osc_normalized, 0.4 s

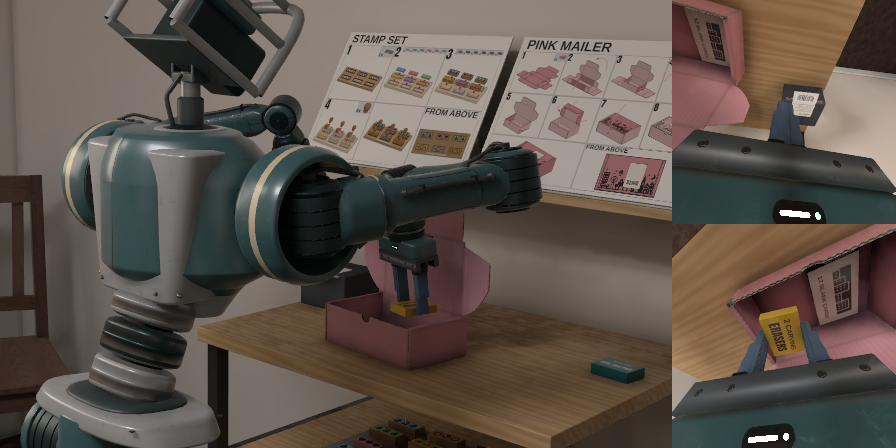R 465 -46 97, 15 -3 -99, 24 97 0, 45. L 480 230 202, 31 -3 -95, 8 100 0, 0. Base. Camera -906 -1229 567, 69 70 -18, 71 -70 2

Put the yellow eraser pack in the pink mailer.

[0.080, 0.034, -0.401, -0.004, 0.005, 0.196, 0.25, 0.000, 0.000, 0.000, 0.000, 0.000, 0.000, 1.00, 0.000, 0.000, 0.000]
